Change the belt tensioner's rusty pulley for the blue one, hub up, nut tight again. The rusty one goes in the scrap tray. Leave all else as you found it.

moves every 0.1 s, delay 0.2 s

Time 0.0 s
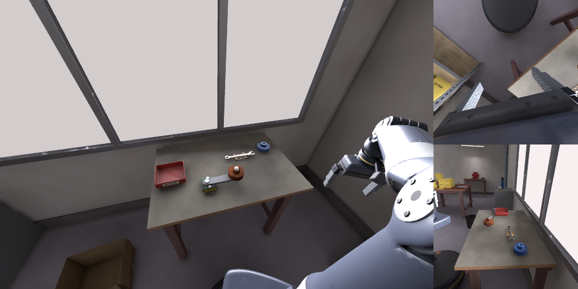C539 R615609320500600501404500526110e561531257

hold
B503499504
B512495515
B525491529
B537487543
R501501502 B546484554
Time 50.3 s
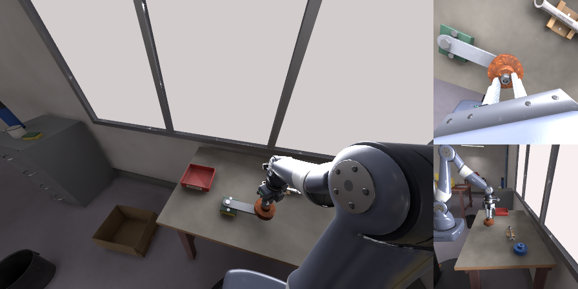C538 R555650334500600500590500543027e548534272

hold
hold
hold
R501499500500494500500
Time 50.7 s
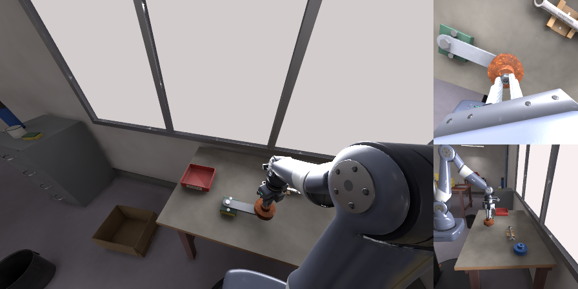C538 R554650334500600500590500543017e548534272

R501499500500484500500
R501499500500471500500
R500499500500458500500
R500499500500451501500
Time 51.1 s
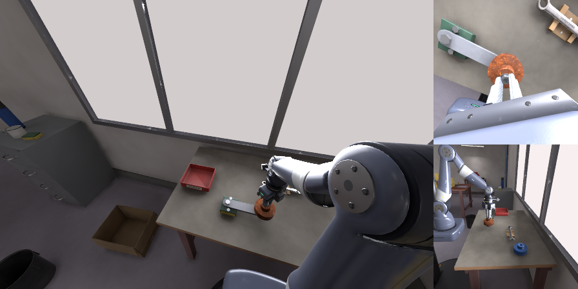C538 R555650334500600500582500558016e548534272

R500499500500449501500
R500499500500449500500
R500499500500448500500
R500499499500449501500
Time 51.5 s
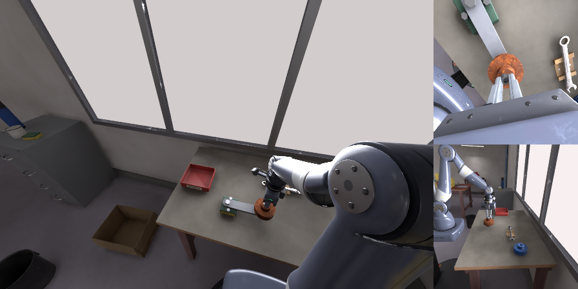C538 R555650334500600500523500597016e548534272

R500499499500449501500
R500499499500448501500
R500499499499448500500
R500499499499449500500
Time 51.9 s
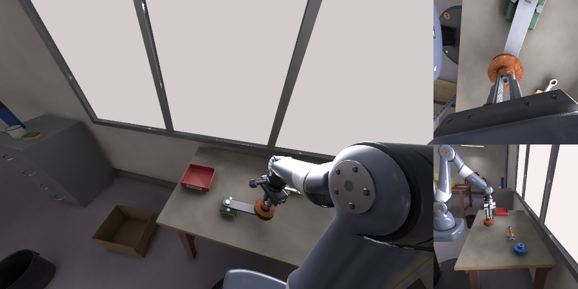C538 R555650334500600500449500586016e548534272

R500499499500448501500
R500499499500449501500
R501499499500449500500
R501499498500448500500
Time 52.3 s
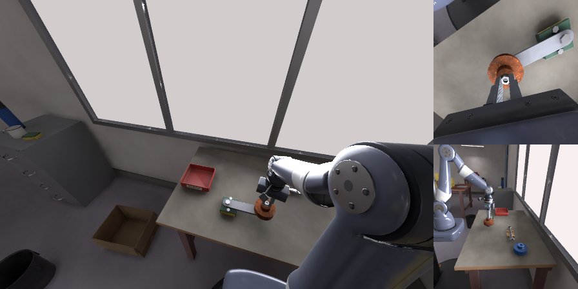C538 R554650334500600501403500526016e548534272

R501499498499448500500
R501499498499448500500
R501499499500449500500
R501499499500449500500
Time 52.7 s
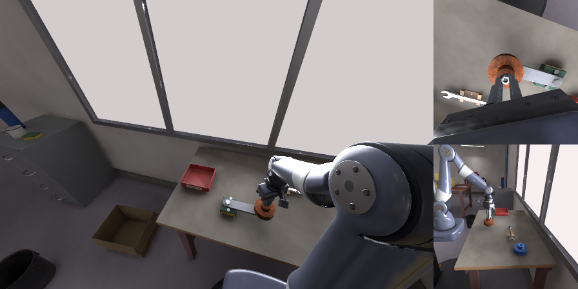C538 R554650334500600500413500451016e548534272

R501499499500448500500
R501499499500454500500
R501500499500464500500
R501499499500477500500
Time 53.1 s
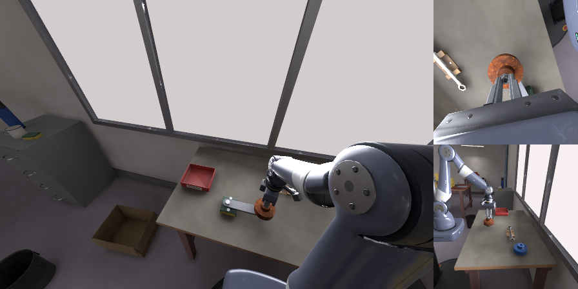C538 R554650334500600500470500404016e548534272

R501498499
R501497499500498500500
hold
R501498500
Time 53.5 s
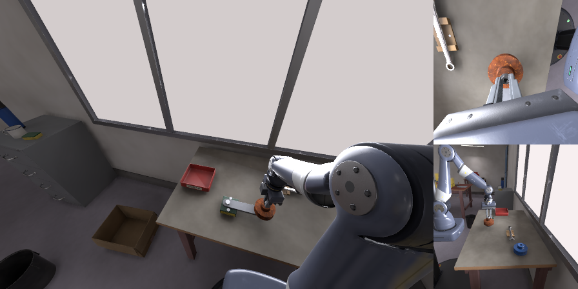C538 R554650334500600500498500400016e548534271

hold
hold
hold
R501492499
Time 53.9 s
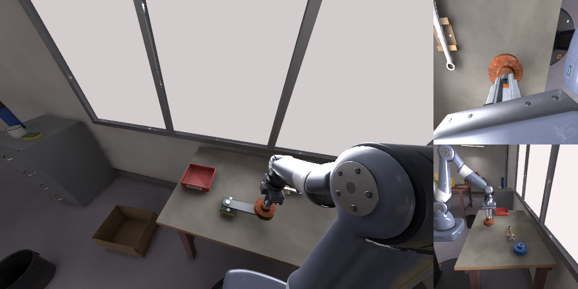C538 R554649334500600500498500400016e548534271

R503486499
R511489496
R521498494
R528512492
R532524491
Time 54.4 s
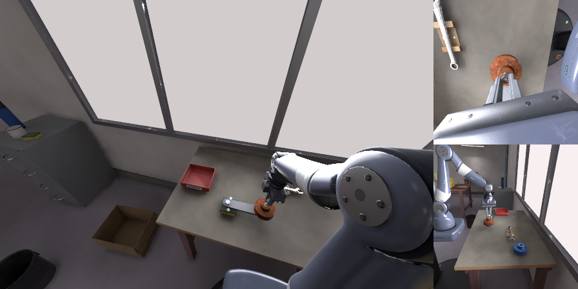C538 R558645333500600500498500400016e549533268

R535533490
R537536490
R537537490
R535536490
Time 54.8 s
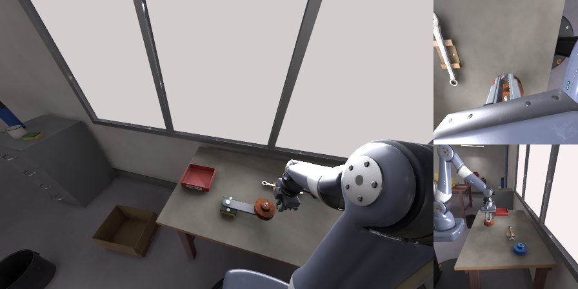C538 R572657329499600500498500400016e556536276

R526533492
R516529495
R507520498
R502512499
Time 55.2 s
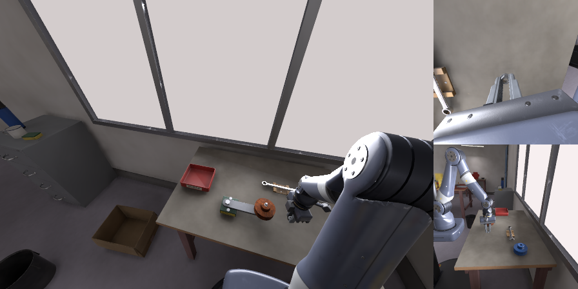C538 R585672326500600500498500400016e566542287

R500506499
R500501500500500500514
hold
hold
